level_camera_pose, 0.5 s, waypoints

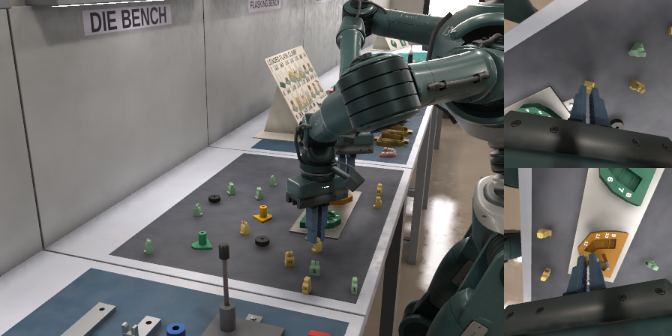R 217 444 1182, 0 100 -1, -100 0 -10, 6. L 120 460 933, 0 100 0, -87 0 -49, 7. Base. Camera 1355, 0 33 95, 100 1 0
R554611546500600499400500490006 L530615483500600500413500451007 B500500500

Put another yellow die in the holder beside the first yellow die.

R554612546501600499400500490000 L530615483500600500413500451000
